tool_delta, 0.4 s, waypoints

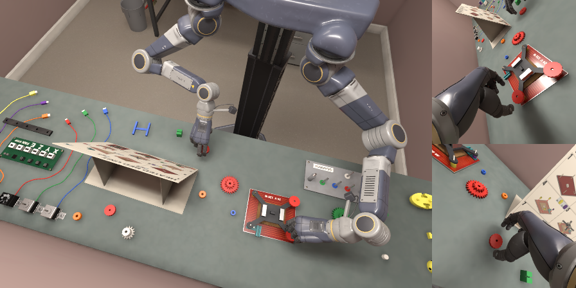R -17 873 455, 0 100 0, -23 0 -97, 62, tips 15 9 125, 24 85 126, 6 85 125, -10 41 66, -21 39 59. L 302 817 105, -5 99 -14, 95 0 -30, 35, tips 14 -13 124, 15 -81 125, 6 -44 74, -10 -39 65, -21 -39 58. Base. Camera 921, 3 88 47, 100 -3 0

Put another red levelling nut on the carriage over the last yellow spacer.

R500500500500500500501t500500500i500500500m500499500r500500500l501499499 L498500490500517500499t500500500i500500500m500500500r500499500l500500501 B500500500
